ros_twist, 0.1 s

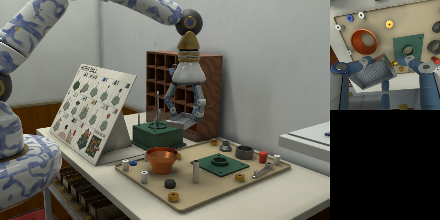R 538 -177 989, -1 -6 -100, 80 -59 3, 59, tips 0 -38 147, 31 18 146, -34 20 146. Base. Camera -46 -868 1219, 57 79 -23, 81 -58 1

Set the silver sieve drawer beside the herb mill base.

twist: {linear: {x: 0.057, y: 0.245, z: 0.117}, angular: {x: -0.01, y: 0.02, z: 0.62}}
gripper: {position: 0.045}
thumb: {thumb_x: 0.000, thumb_y: 0.000, thumb_z: 0.000}
index: {index_x: 0.000, index_y: 0.000, index_z: 0.000}
middle: {middle_x: 0.000, middle_y: 0.000, middle_z: 0.000}
cmd_vel: {linear: {x: 0.000, y: 0.000}, angular: {z: 0.00}}
